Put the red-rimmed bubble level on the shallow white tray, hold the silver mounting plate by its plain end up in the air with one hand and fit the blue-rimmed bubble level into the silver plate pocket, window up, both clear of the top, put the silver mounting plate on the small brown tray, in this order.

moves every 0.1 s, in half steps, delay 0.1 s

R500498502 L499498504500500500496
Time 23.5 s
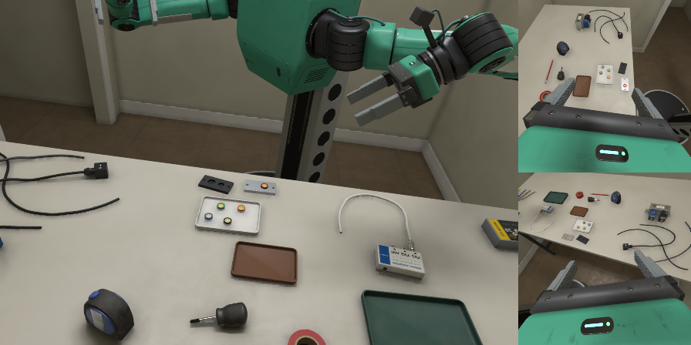C537 R428568478527563427408496462110e391593586 L548572399421561499511515598110e657559461

R506502499500498500500 L497504506500500498500
R515510494500494500494 L491514511501500496483
R530522484500488500500 L481534522501498492500
R546534470502480500494 L469556534504498488485
R562544460502474502500 L460574543504496482500
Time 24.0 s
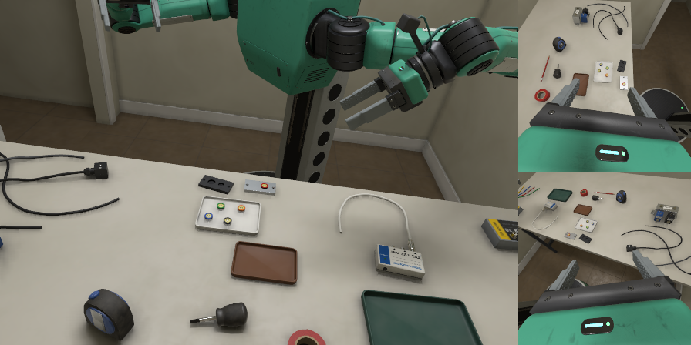C537 R434573474533564431411496454098e392595581 L544580403425566499510513599078e656557461

R573552453502468502494 L453586548507496481485
R575556451502468500500 L451588550507496481500
R577558450502468500494 L451588552507496481485
R577556450502468502500 L451588552505496478500e458472434
R575556451502466502495 L453586552505496478486e452486423
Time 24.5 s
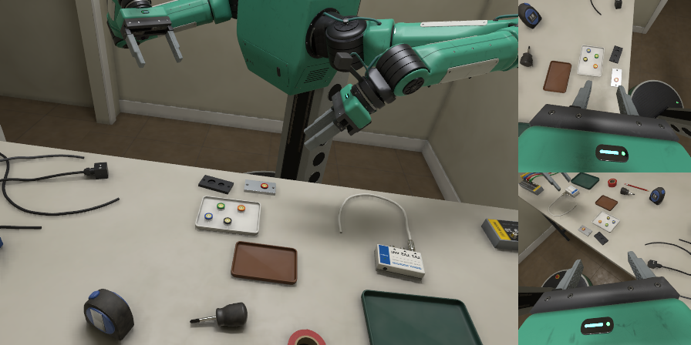C537 R454588460551566444428496430086e399602564 L530603415438579501508506599048e649547450

R575556453502466500500 L453586550505496480500
R575554453502468500494 L454590546506496483495
R577556452502468500500 L454590540504498486500
R575556451502468502494 L462584529503498490500
R573554453502468502500 L473566519501498494500
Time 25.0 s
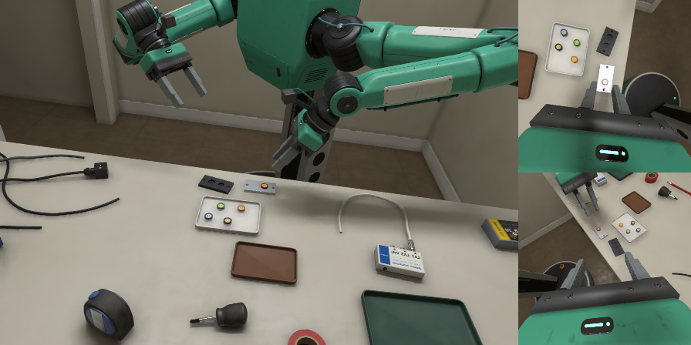C537 R472602447563567462450498413069e408607549 L519625425450586503506501600029e637551432

R572554455502468502494 L482544512501498496500
R574556455502468500500 L491522507
R572554455502468500495
R572556455502470502500
R570560459500472502500
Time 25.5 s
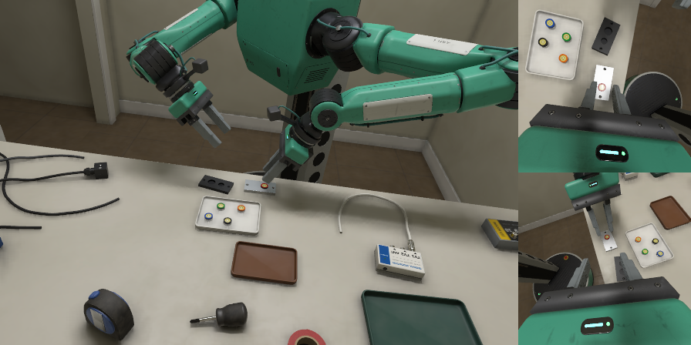C537 R493619433571569486481500402058e427608526 L516634426452588503505500600029e631558423

R565564466500478502500
R557562477500484500500 L500498502
R544552488500490500500
R527534495500496502497
R512518500500500502497
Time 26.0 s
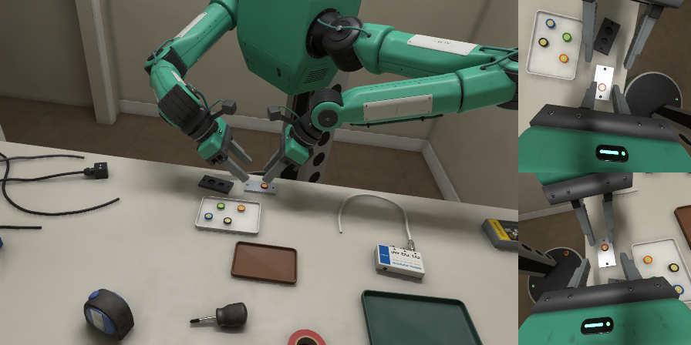C537 R506633427572569497495500400058e439610518 L516634426452588503505500600029e630558423

hold
hold
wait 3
R502498502
R501496504e506506501 L499496504
R501496506
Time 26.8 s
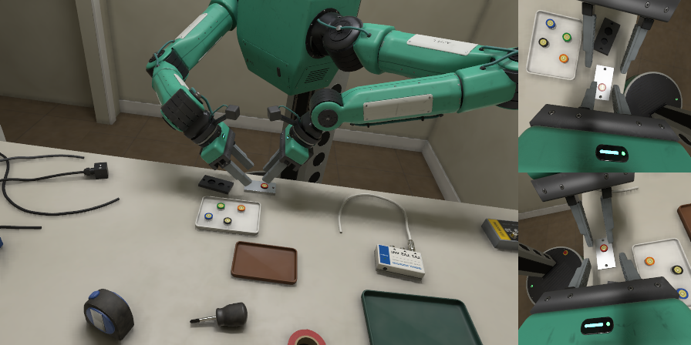C537 R507634427572570496495500400055e441611517 L516634426452588503505500600029e631558423

hold
hold
hold
R504506501 L498506502
R508514501500500500497 L494514501500500500497
R512524502 L492520499
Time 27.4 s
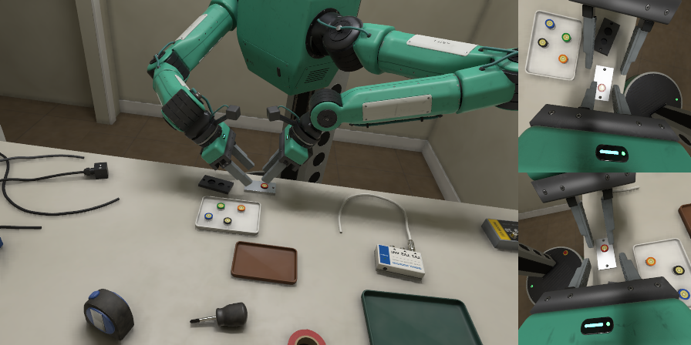C537 R507636427572569496495500400052e442613518 L515635426452587503505500600029e630560422

R512528500 L494524499
R508526501 L496522501
R504518503 L500516502
R501508504 L500508502
R500502502
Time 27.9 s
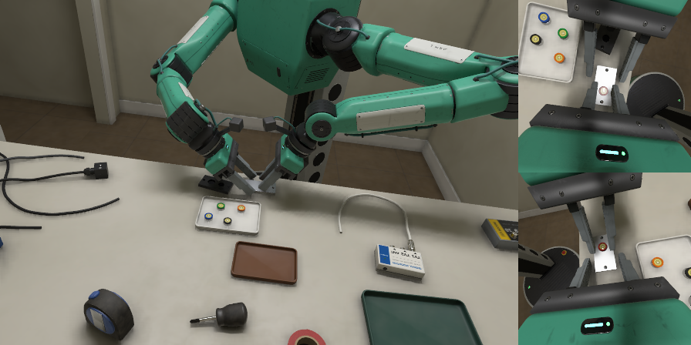C537 R509642427572569496495500400052e443615518 L514640426452588503505500600026e628562420

hold
hold
R502498502498500500460 L499498504500500500474
R501498504498500500460
R499498504500500500460
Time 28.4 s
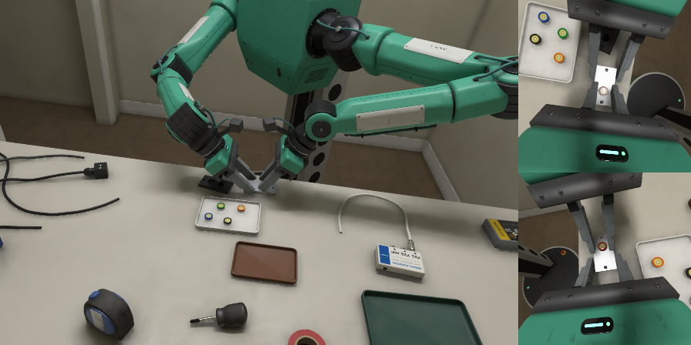C537 R509642427572569496495500400040e443615518 L514640426452588502505500600017e628562420

hold
hold
hold
L500490502
L500480500
L499466490
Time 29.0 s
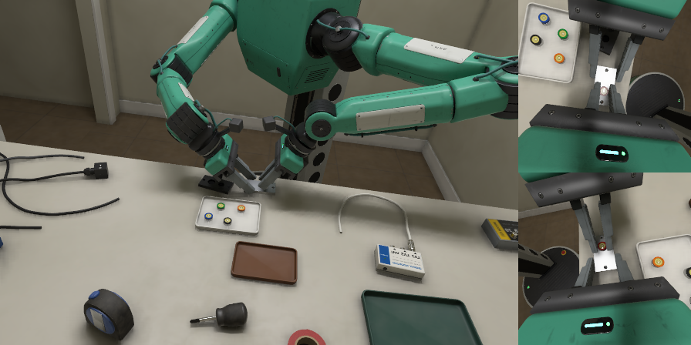C537 R509642427572569496495500400039e443615518 L514639426452588503505500600016e628562420

R502496502 L499458474
R500488502 L497464445
R498474502 L492474420
R482454502 L482484409
R464444501500504500500 L475494410
